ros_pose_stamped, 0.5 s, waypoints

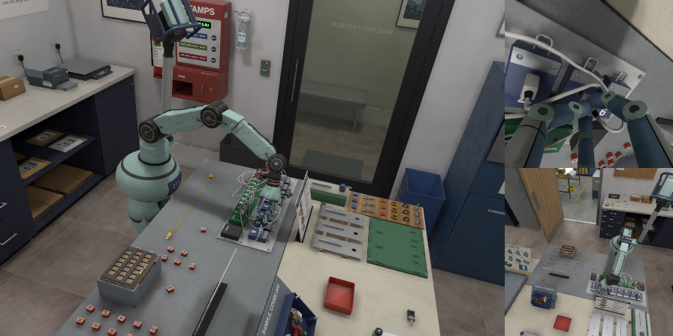R 633 -200 954, -2 -37 -93, -4 -93 37, 5, tips 0 -5 142, 12 2 145, -13 2 145. Base. Camera 877 -1496 2023, -21 82 -53, 95 29 8
pose: {position: {x: 0.6330, y: -0.1997, z: 0.9540}, orientation: {x: 0.982, y: -0.019, z: -0.005, w: 0.188}}
gripper: {position: 0.0046}
thumb: {thumb_x: 0.0000, thumb_y: -0.0052, thumb_z: 0.1422}
index: {index_x: 0.0125, index_y: 0.0016, index_z: 0.1454}
middle: {middle_x: -0.0130, middle_y: 0.0022, middle_z: 0.1454}
base: {forward: 0.0000, left: 0.0000, turn_left: 0.000}

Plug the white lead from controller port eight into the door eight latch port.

pose: {position: {x: 0.6328, y: -0.1977, z: 0.9465}, orientation: {x: 0.982, y: -0.019, z: -0.005, w: 0.189}}
gripper: {position: 0.0165}
thumb: {thumb_x: 0.0000, thumb_y: 0.0082, thumb_z: 0.1334}
index: {index_x: -0.0184, index_y: -0.0104, index_z: 0.1234}
middle: {middle_x: 0.0171, middle_y: -0.0097, middle_z: 0.1234}
